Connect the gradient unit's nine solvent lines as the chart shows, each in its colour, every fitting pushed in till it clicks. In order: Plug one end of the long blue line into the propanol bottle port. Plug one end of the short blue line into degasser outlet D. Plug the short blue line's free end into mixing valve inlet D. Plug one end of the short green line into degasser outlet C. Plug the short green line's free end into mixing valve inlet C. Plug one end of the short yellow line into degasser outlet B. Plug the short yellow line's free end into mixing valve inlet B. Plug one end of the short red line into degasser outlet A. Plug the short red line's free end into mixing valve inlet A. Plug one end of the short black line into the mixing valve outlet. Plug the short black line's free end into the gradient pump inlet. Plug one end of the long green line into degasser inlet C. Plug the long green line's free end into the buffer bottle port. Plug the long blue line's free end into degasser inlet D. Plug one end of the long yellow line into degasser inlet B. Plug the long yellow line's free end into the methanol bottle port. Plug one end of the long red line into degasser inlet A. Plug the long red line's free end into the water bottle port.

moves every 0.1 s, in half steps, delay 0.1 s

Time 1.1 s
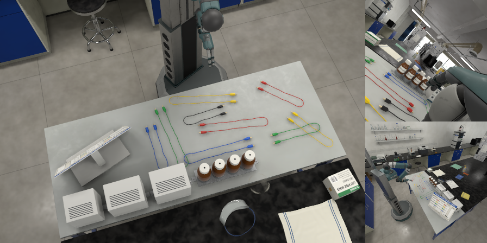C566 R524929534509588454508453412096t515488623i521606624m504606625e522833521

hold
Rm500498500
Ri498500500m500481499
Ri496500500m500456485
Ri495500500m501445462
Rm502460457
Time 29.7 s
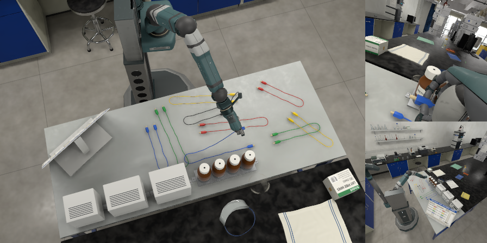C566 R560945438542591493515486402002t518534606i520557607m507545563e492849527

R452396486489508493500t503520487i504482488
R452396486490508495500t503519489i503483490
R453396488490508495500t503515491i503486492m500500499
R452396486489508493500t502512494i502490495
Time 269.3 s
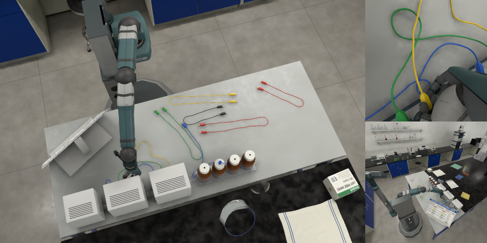C566 R415975378452564441565572525001t520536605i519559607m506545563e421887481

R503492481
R503494483
R501494485
hold
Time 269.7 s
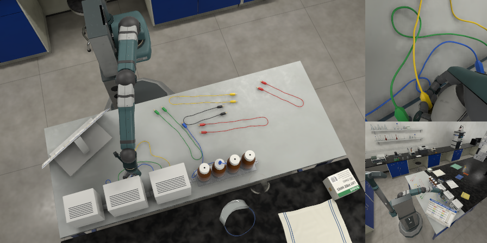C566 R415975377452565441565572526001t521536605i519559607m506545563e422889481

hold
R501496485
hold
hold
R501498494
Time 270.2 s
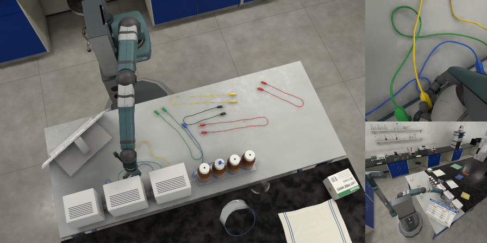C566 R415975377452565440565572526001t521536604i519559607m506545563e422890481

R500498498
R498500500500500500500
R498500502
R500500500t500517490i503481488
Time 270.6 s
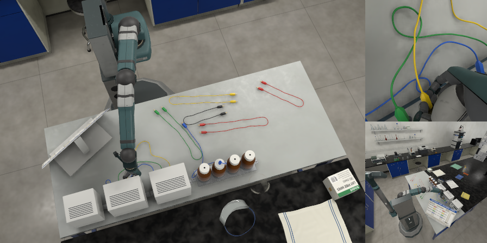C566 R415975377452564440565572526001t520536605i519559608m506545563e421887481

Rt500513493i502485491
Rt500505498i501494498
R500500498t500499500i499501500
Rt500497501i499503500
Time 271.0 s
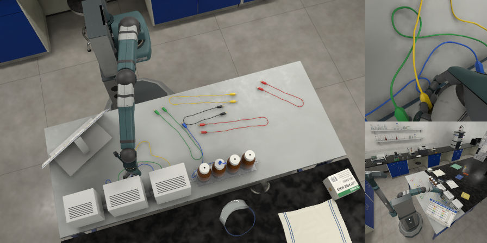C566 R415974377452564440565572526002t520535605i520559608m506545563e422888481

Rt500495501i499505499
Rt498494500i499505499m500499505
Rt497495500m500497505
Rt498498500i499501500m500499509
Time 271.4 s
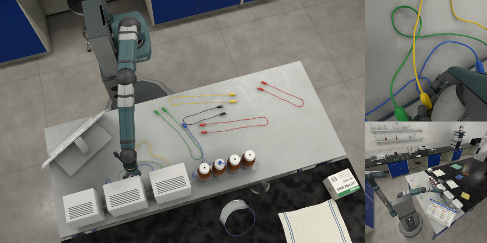C566 R415975377452564440565572526011t519529606i518565607m506544566e421888481

Rm500500507
Rm500501508
Rm500501506
Rm499501505
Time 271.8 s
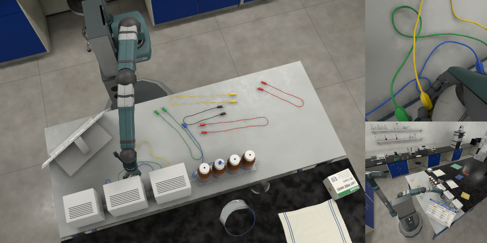C566 R415975377452564440565572526011t518528606i518565607m506543576e421888481

hold
R502496502t499499500i499502500
R513484514
R524468528500500498500i500501500
